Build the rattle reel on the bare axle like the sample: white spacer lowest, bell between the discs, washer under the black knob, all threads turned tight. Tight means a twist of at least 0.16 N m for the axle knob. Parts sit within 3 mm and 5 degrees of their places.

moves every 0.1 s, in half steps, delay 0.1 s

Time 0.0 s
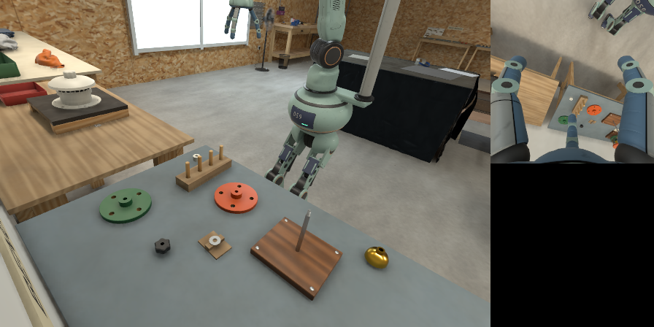C533 R495528537499600500568501427142t500418647i571541647m429541647e577453559

hold
B503501501
B510503502
B520505504
B531508506
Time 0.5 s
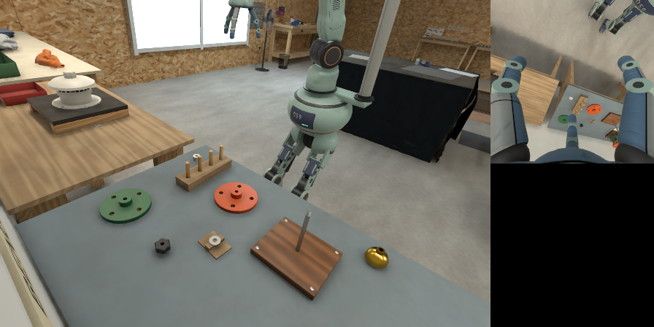C533 R494528535499600500568501427142t500418647i571541647m429541647e577453558

B540510507
B547512509
B554514511
B558516511
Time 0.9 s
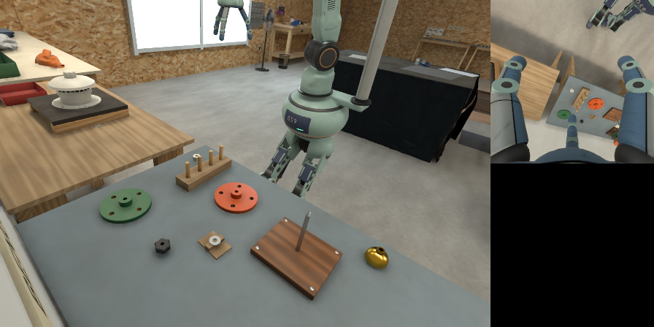C533 R484528516499600500570501429142t500418647i571541647m429541647e568453543

B562517512
B563517512
B565517513
B562516512
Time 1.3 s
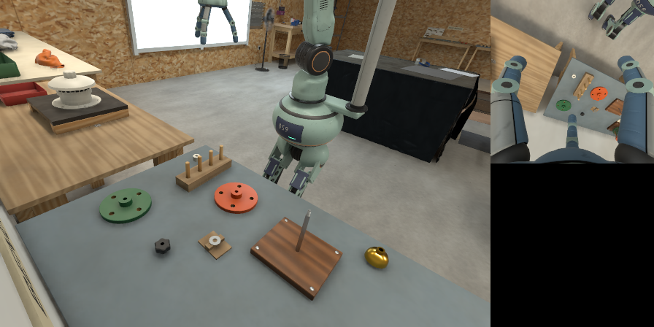C533 R471528487499600500573501431142t500418647i571541647m429541647e554453518

B559516512
B555515511
B549513510
B541511508
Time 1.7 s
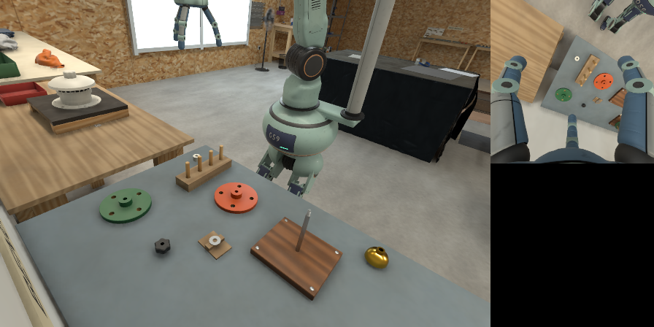C533 R460528460499600501575501434142t500418647i571541647m429541647e541453493

B533509506
B523506504
B514503503
hold
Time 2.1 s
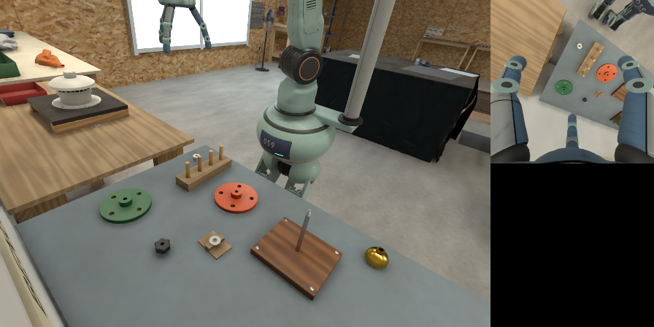C533 R455528445499600501576501435142t500418647i571541647m429541647e534453478

hold
hold
hold
hold
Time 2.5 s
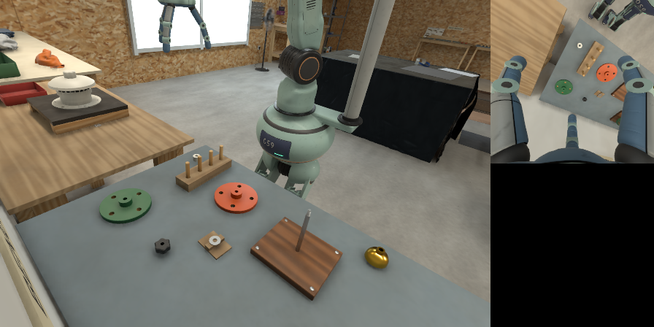C533 R455528446499600500576501435142t500418647i571541647m429541647e534453478

hold
hold
R504512502t500502500i498499500m502499500
R506528500t500512500i490494500m510494500
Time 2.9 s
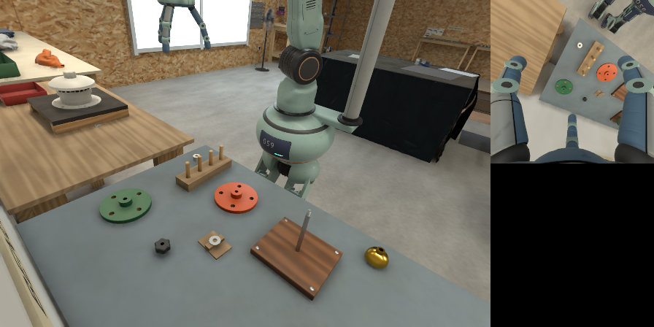C533 R455529446499600500576501435142t500419647i570541647m430541647e534453478

R513552501i490494500m510494500
R519574501t500510499i491495499m509495499
R521590502t500507499i491495499m509495499
R519596501t500506500i490495500m510495500
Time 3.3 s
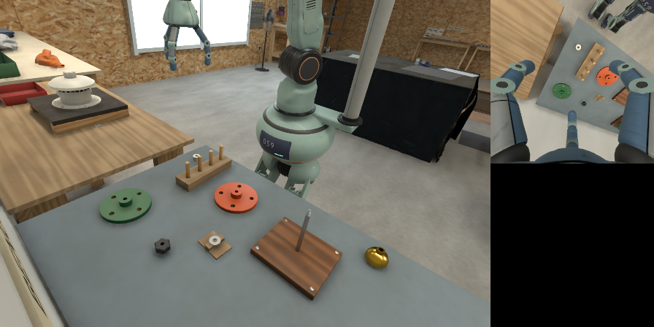C533 R458542446499600500576501435121t500431647i559534647m441534647e534453478

R519602501t500506500i489494500m511494500
R519602501t500506500i489494500m511494500
R516602502t500507500i490494500m510494500
R514602502t500508500i490494500m510494500
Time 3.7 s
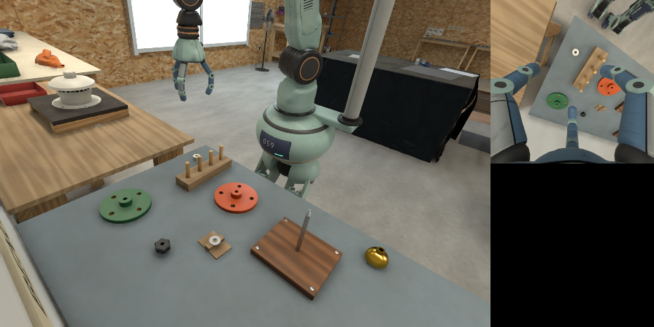C533 R462564446500600500576500436096t500439646i546527647m453527647e529454475

R513600501t500508500i490494500m510494500
R510600502t500509500i490494500m510494500
R507604503t500509500i490494500m510494500
R508602501t500511500i490494500m510494500
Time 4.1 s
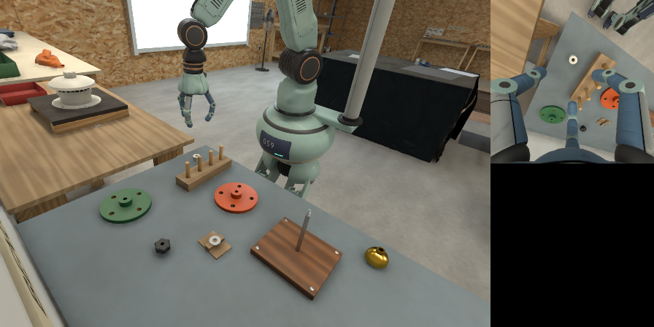C533 R464587446500600500577500436072t500449646i535520647m465520647e518459470

R506594500t500512500i490494500m510494500
R504580502t500512500i496497500m504497500
R502560501t500512500i496497500m504497500
R500536500500502500500i499500500m501500500
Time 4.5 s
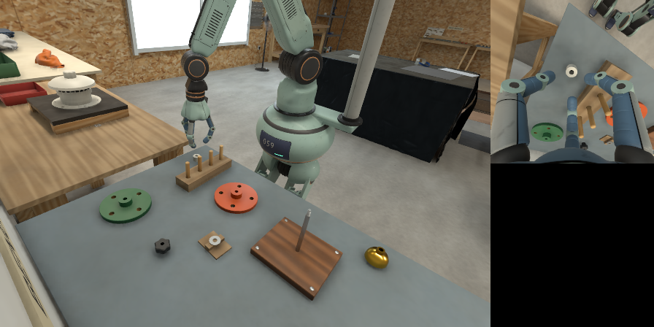C533 R465608446500600500577500436047t500465647i526515647m474515647e503469462

R500518500t500504499i491495498m509495498
Rt500504500i498499500m502499500
Rt500506499i493496498m507496498
Rt500513496i486492494m514492494
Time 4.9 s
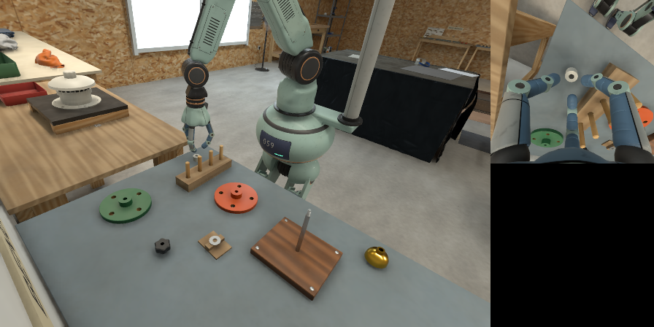C533 R465610446500600500576500435035t500472646i521512646m479512646e501471461

Rt500501501i503502501m497502501
hold
hold
hold
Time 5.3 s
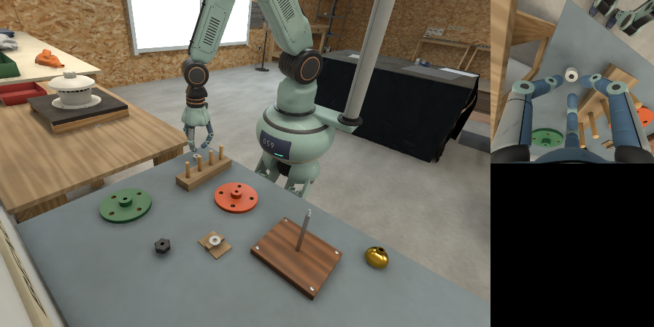C533 R465610446500600500576500435036t500474647i522513646m478513646e501471461

R500510500t500499500
R500520500
R498532499
R499540497
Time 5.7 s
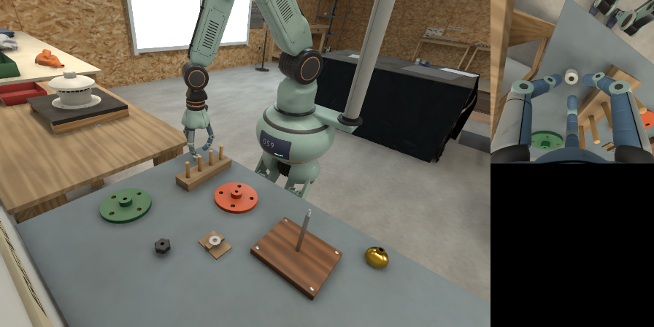C533 R465614446500600500576500435038t500473647i523514647m476514647e498473460

R501536498
R502526501t500506500i495497500m505497500
R499514502
R500506500t500506500i495497500m505497500
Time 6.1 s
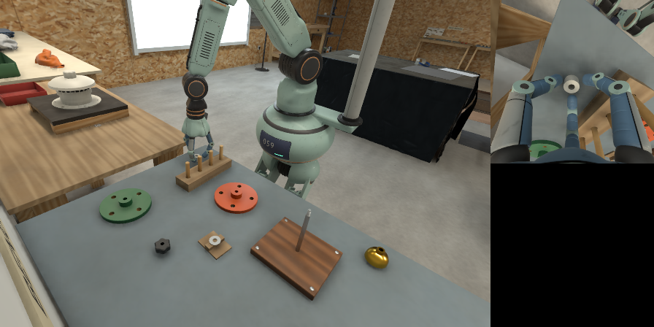C533 R465620446500600500576500435034t500476647i522513647m478513647e495477458

R500502500
Rt500506498i493496497m507496497
R500500500t500501499i498499499m502499499
Rt500508497i490494496m510494496
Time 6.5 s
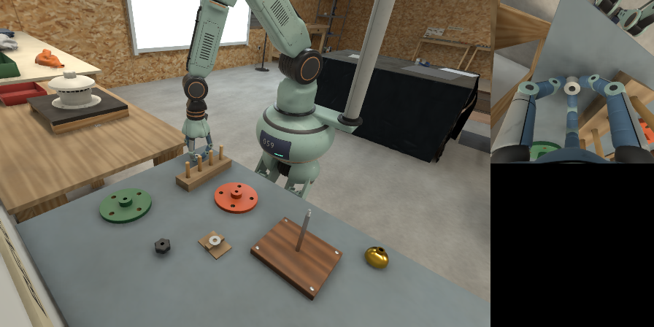C533 R465621446500600500576500435022t500481646i517510646m483510646e494478458

Rt500514494i483490491m517490491
Rt500519491i477487486m523487486
R500498500t500517491i480488487m520488487
R500486500t500515492i482489489m518489489
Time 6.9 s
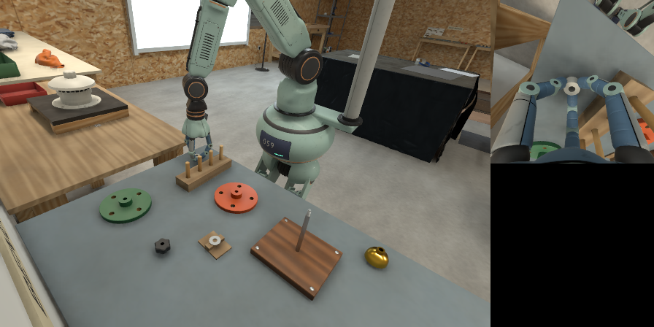C533 R465621446500600500576500435019t500483646i515509646m485509646e494478458

R501468498t500513494i485490491m515490491
R504442495t500512494i486491492m514491492
R508420490
R518410477t500511495i487492493m513491493
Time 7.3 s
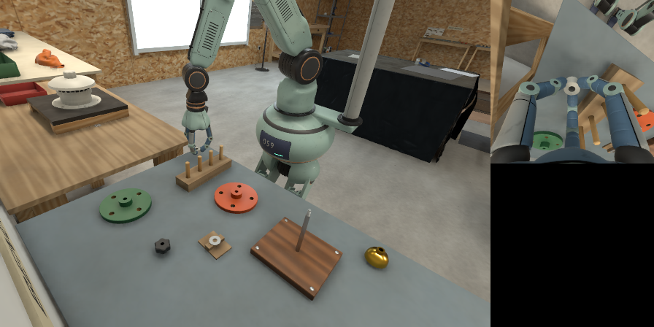C533 R466611445500600500576500435019t500482646i515509646m485509646e499473460

R527406461
R539412447
R548422437m513492493
R552436431
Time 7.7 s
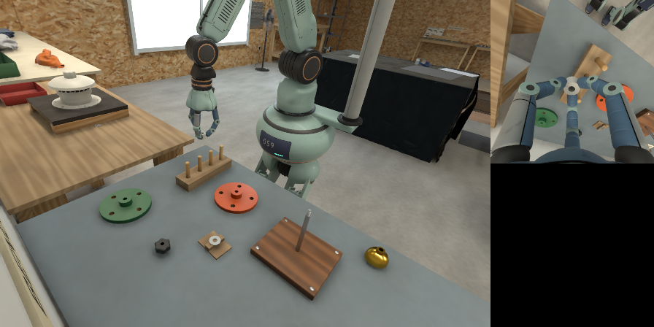C533 R474589434499600500576501435019t500482646i515509646m485509646e520460465

R557446426t500510495i488492493m512492493
R561456421i489493494
R562464419m511492494
R565468416t500512495i488492493m512492493
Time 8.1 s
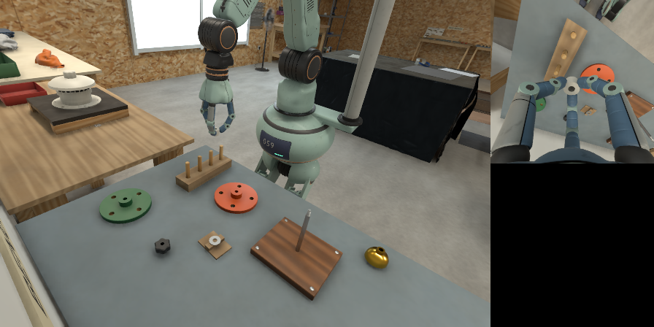C533 R488579418499600501576501435019t500482646i515509646m485509646e529457465

R565474416t500513494i486491492m514491492
R566478413
R568482414
R568488414
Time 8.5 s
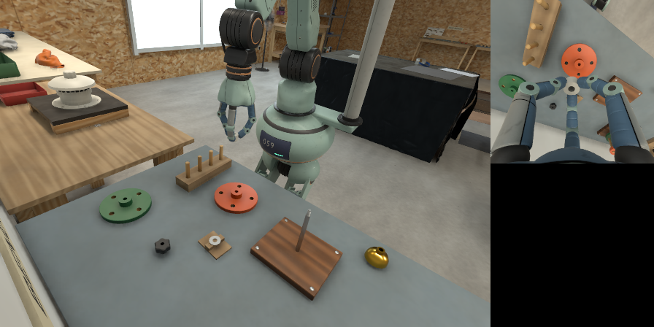C533 R502573399499600501576501435019t500482646i515509646m485509646e533458460

R566492413499498497500
R567494411
R568496414i487491492m513491492
R568498414
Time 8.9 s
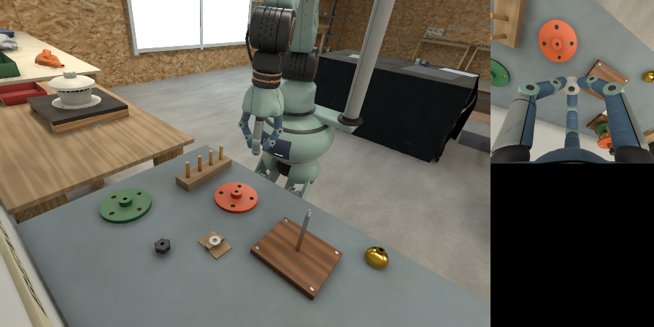C533 R517571380500600501576501435019t500482646i515509646m485509646e535462449

R568502415
R568506414
R566506415
R562508419
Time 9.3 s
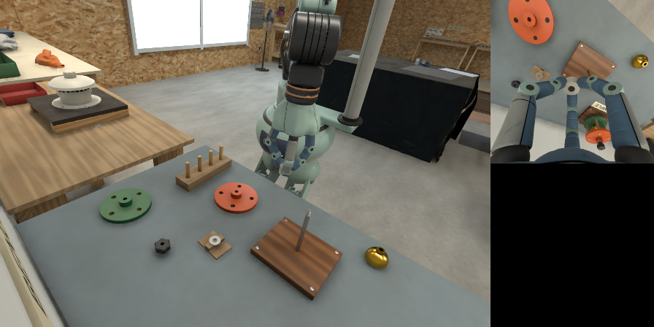C533 R533572361500600501576500435019t500482646i515508645m485508646e539469436

R554512432
R540514450
R523512471
R510506487
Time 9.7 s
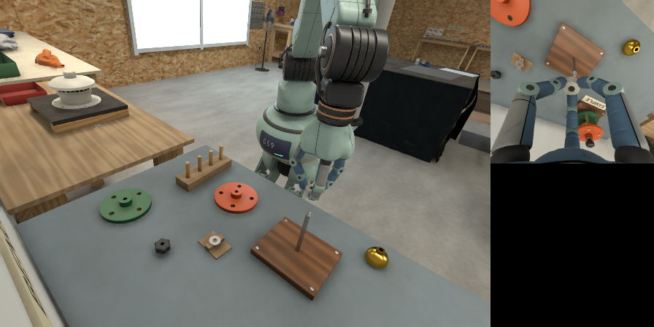C533 R542574349500600500576500435019t500482646i515508645m485508646e543476427

R502502496
hold
hold
Rt500514493m514490492
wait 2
R500512500
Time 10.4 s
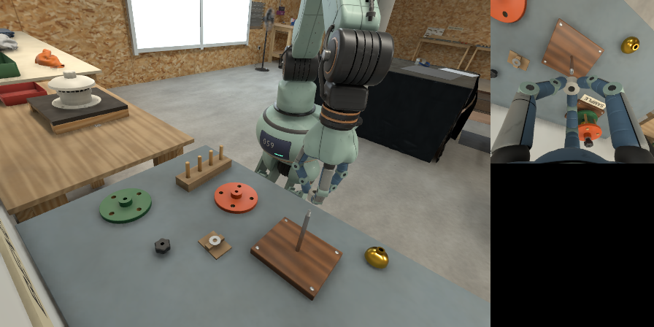C533 R542575349500600500576500435019t500482646i515508645m485508646e543476427

R499524502i486490491
R499534502m514489491
R501538503
R502534501m515489491
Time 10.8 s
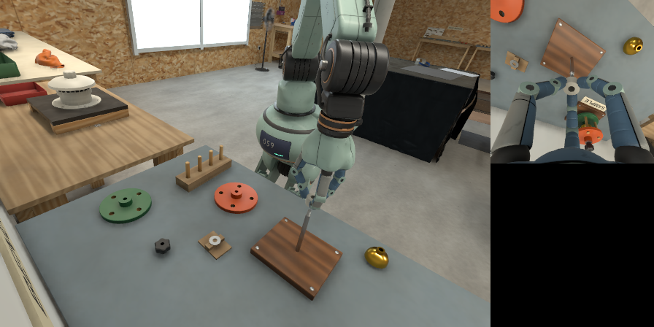C533 R542579349500600500576500435019t500482646i515508645m485508646e543477426

R500530500
R500534500t500515492i485490491
R499546502
R499560502
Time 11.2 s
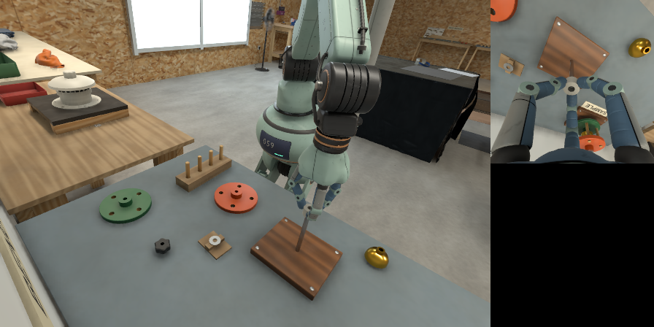C533 R542587349500600500576500435019t500482646i515508645m485508646e542480423

R500570500i485489491m516489490
R500572500t500516492i483488490m517488489
R499564502t500517491i483488489m518488488
R499546502m518487488
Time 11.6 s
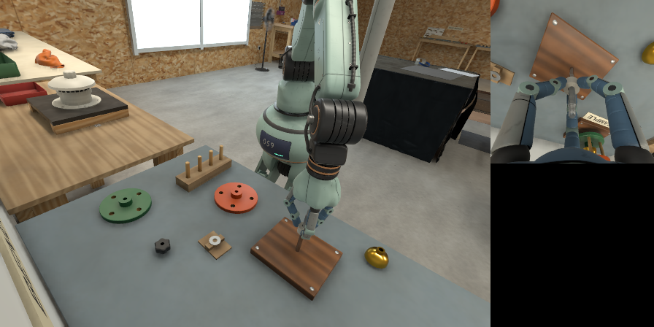C533 R542603349500600500576500436019t500482646i515508645m485508645e542488416

R500528500t500513494i487491492m514490492
R500514500t500504498i495497498m505496498
R500506500t500499500i501500500m499500500
Rt500497500i503501500m497501500
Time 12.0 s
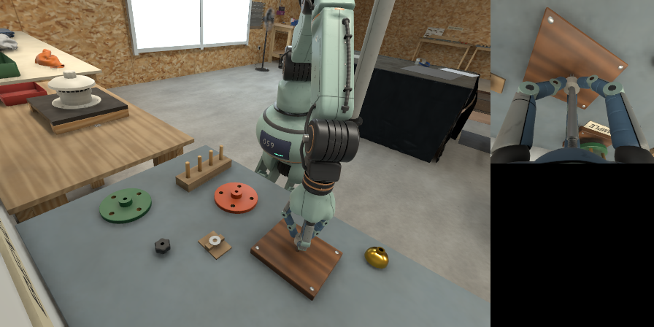C533 R542609349500600500576500436020t500481646i516509646m485509646e542491415

Rt500495500i504502500m496502500
Rt500493500i507504500m493504500
hold
Rt500497501i504503501
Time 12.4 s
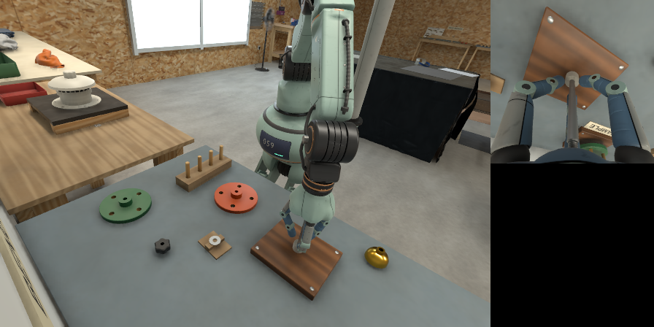C533 R542609349500600500576500436029t500476646i520511646m481511646e542491415

hold
hold
R500488500t500495500i504502500m496503501
R500470500
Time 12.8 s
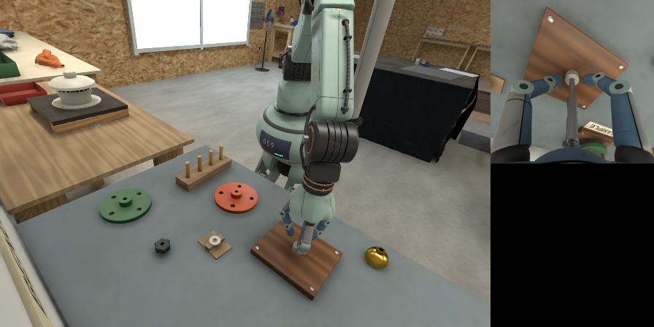C533 R542609349500600500576500436038t500473647i524514647m476513646e542491415

R500444500i503502500
R500424500500498500500
R500406500500496500500
R498398499502496501500
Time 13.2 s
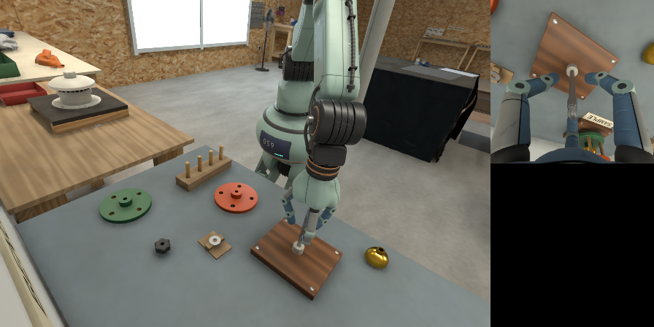C533 R542595349500600500577499436047t500468647i527515647m473516647e542482421

R484402502502496501500
R465408507500494500500
R437428517
R415452523500496500500
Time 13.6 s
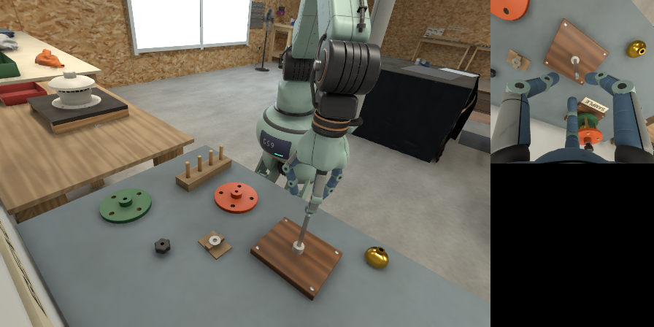C533 R537574351500600499579500439047t500468647i527516647m473516647e540474430

R402472527500494500500
R400484528502494501500
R397492529502496501500
R400500528500496500500
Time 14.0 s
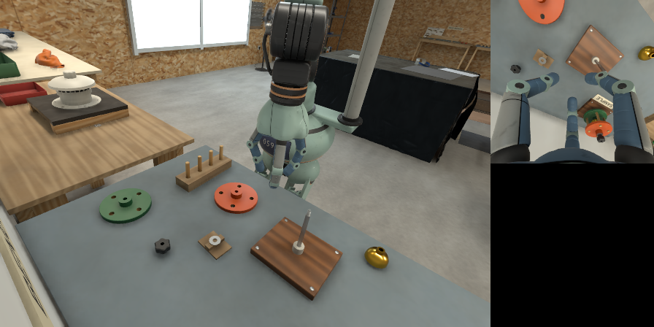C533 R515568357500600500582500442047t500468647i527516647m473516647e532472434

R398504527500494500500
R400508528499494502500
R397512529499494502500
R399516530
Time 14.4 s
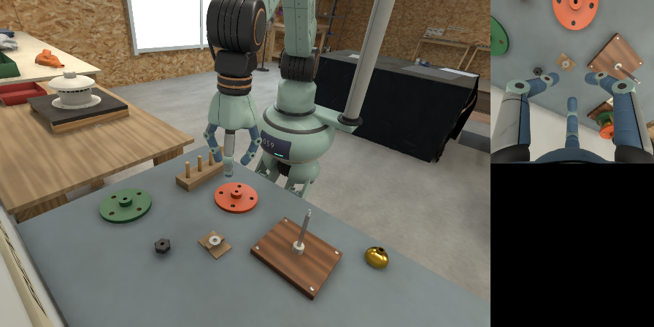C533 R496569362501600500584499445047t500468647i527516647m473516647e525473436

R402520529501496503500
R400524528501494503500
R401528526500494500500
R402532529500496500500
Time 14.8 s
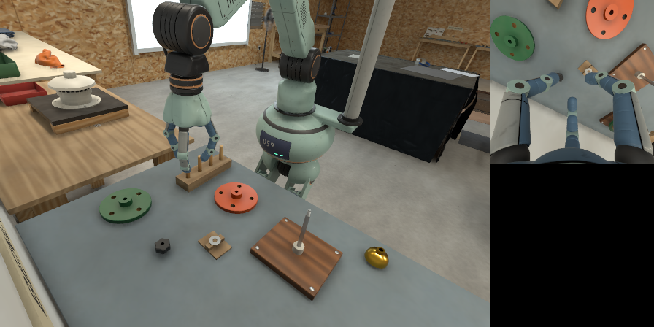C533 R473573368500600500586500449047t500468647i527516647m473516647e515478436

R404536527499496502500
R406540528499494502500
R409546525
R412552524499496502500
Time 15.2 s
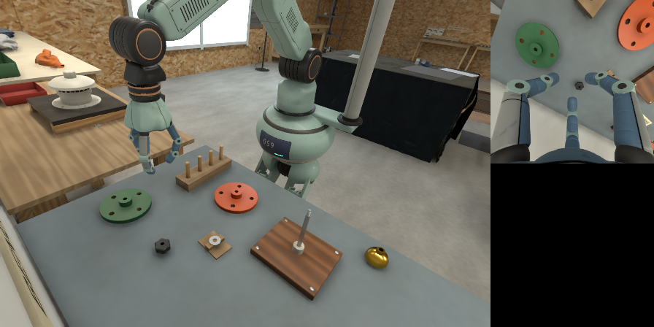C533 R449582375501600500588499452047t500468647i527516647m473516647e500489435

R417562524499494502500
R426570521
R446572516499496502500
R460574512
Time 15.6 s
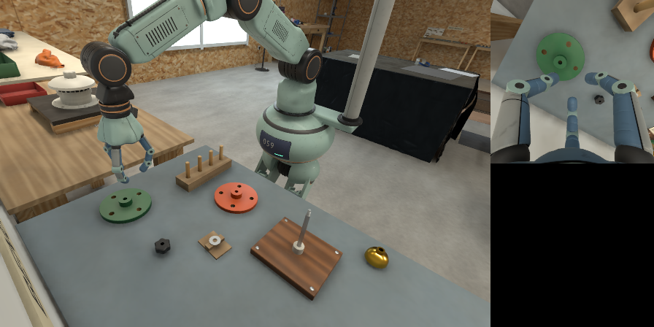C533 R432596380501600500589500455047t500468647i527516647m473516647e490503434

R478558506499498502500
R493536501499498502500
R500516500
hold
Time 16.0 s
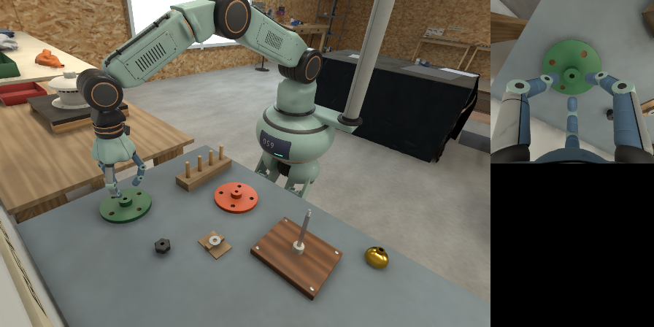C533 R428607381500600500590500457047t500468647i527516647m473516647e487509433

R500502500
hold
R500500500
hold
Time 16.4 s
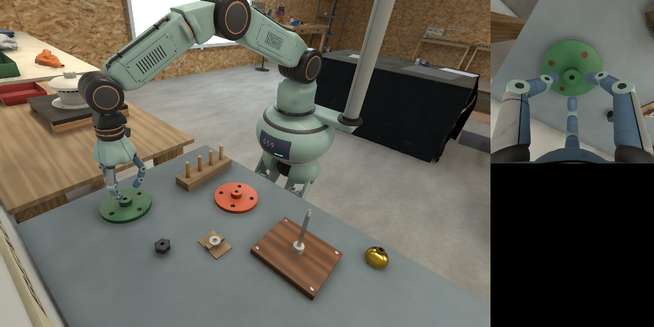C533 R428608381500600500590500457047t500468647i527516647m473516647e487509433

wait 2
R501508498
R501518498
R499530497
R499538497
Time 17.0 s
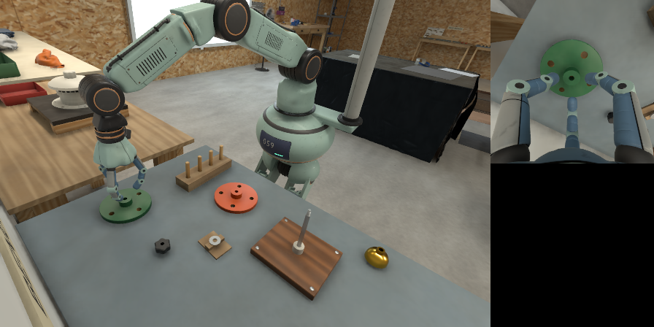C533 R428610381500600500590500457047t500468647i527516647m473516647e486510433

R501534498
R501522498500500500500t500505500i496497500m505497500
R500512500
R500508500t500505500i496497500m505497500
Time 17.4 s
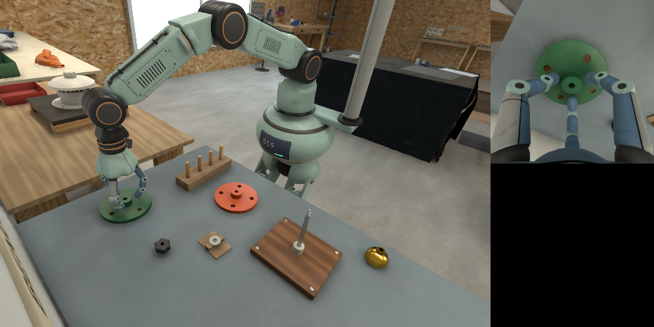C533 R428616380500600500590500457045t500469647i526515647m473516647e485515432

Rt500505500i495498500m505497500
Rt500503499i496498499m504497498
Rt500510496i487493494m513492494
Rt500518492i478487488m523487487
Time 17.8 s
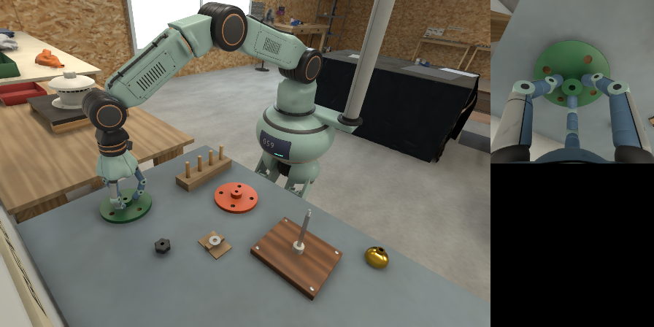C533 R428617380500600500590500457031t500476646i520512646m480511646e485515431

Rt500523489i473484483m527485483
hold
R500498500
R500486500t500519490i475485485m524487485
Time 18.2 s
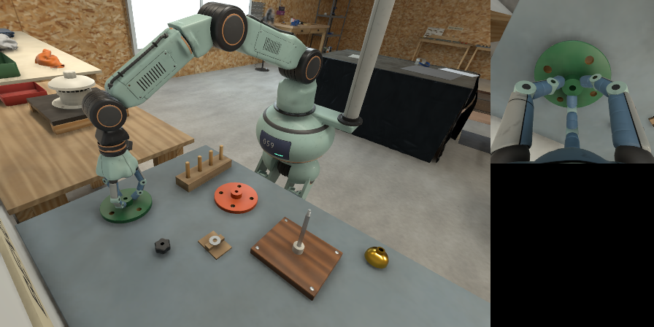C533 R428617380500600500590500457026t500479645i519511645m483509645e485515431

R502470501t500516492i479487488m521489488
R504446500500502500500t500512495i484490492m516492492
R510424496i483489491m517492492
R527414492500504500500t500515494i480488490m519490490
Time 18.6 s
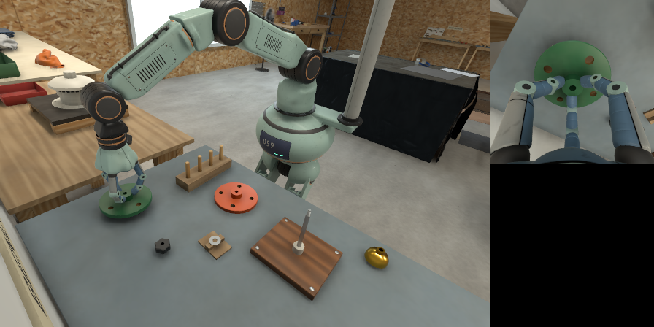C533 R429608380500600500590500456027t500478645i519511645m482510645e488508433

R544412488500506500500t500516492i478487488m521489488
R559418483t500517492
R571428480501504498500t500515493i480488489m519490489
R581440477501506498500t500514494i482489490m518491491
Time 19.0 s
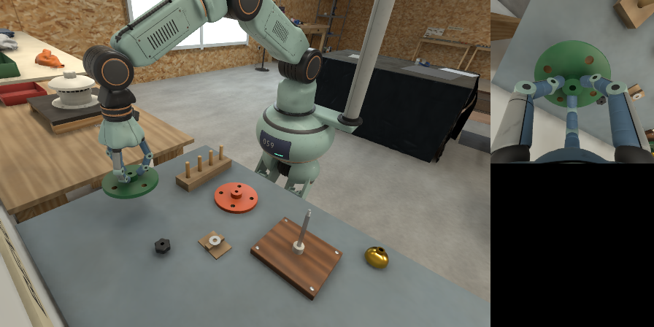C533 R440590377499600499588500453026t500478646i519511646m482510645e497493434

R586450475503506499500t500513494i483489491m517492491
R591458473503506499500i483490491
R594464472501506498500t500512495i484490492m517493492
R598470473500506500500
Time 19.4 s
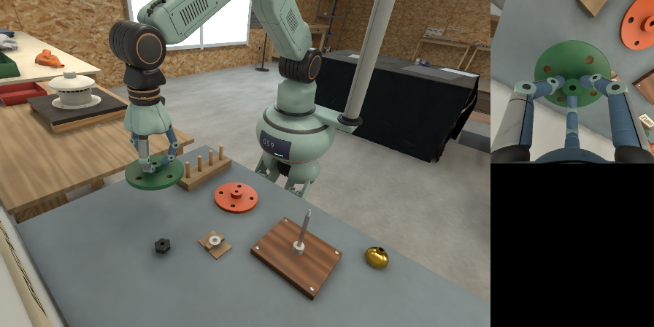C533 R456581372499600500586501450027t500478646i519511646m482510645e506485435

R598476473500506500500m516493492
R600480472501506498500
R598484473501506498500t500511495i485491492m515493493
R601486470501506498500m514493493
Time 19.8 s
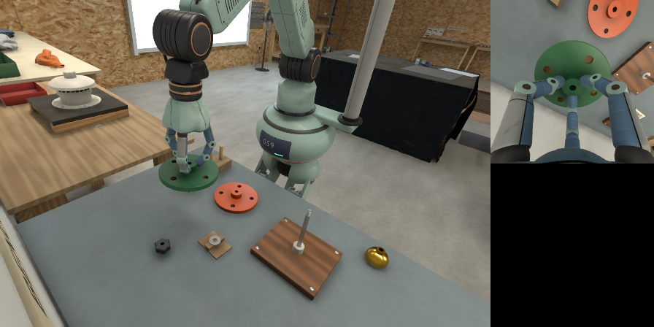C533 R478575367499600500584501446027t500478646i519511646m483510645e517477435

R603490471501506498500
R600492472498506499500
R599496474498506499500
R598498473501506498500
